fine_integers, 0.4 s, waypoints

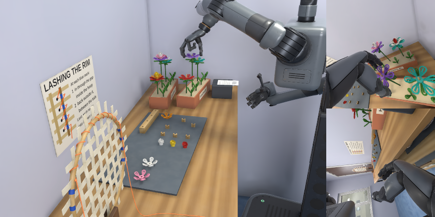R 217 -57 941, -34 83 44, 64 55 -53, 50, tips 17 13 124, 27 79 125, 6 80 125, -16 80 121. L 583 -99 1109, 0 0 -100, -84 -55 0, 75, tips 17 -1 124, 28 -91 125, 6 -93 125, -13 -41 58. Base. Camera -25 1328 1491, 45 -79 -41, -88 -47 -5
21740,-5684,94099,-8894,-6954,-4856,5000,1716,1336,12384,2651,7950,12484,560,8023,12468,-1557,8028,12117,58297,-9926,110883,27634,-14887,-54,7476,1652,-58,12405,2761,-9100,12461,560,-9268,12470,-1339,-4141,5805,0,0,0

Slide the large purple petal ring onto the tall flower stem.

21742,-5677,94099,-8893,-6959,-4858,5028,1722,1280,12382,2656,7904,12484,560,8066,12468,-1589,7984,12113,58323,-9942,110200,27634,-14888,-49,6014,1671,-575,12461,2774,-8843,12482,560,-9089,12464,-1327,-4145,5796,3,-1,0
